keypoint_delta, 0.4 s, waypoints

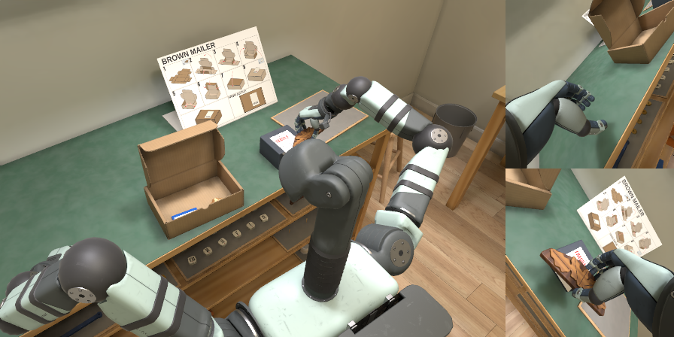R 178 811 998, 0 100 0, -75 -1 66, 40, tips 12 13 104, 17 66 105, 3 66 105, -11 63 102. L -397 842 524, 16 96 24, 25 20 -95, 40, tips 12 -13 104, 17 -66 105, 3 -65 105, -10 -65 103. Base. Camera 1753, 1 70 72, 100 -1 0

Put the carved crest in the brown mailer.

R387522419491500512511500489t501534489i499480495m500488497r500496499 L500500500498499504500501495t500500500m500500500r500500500 B500500500
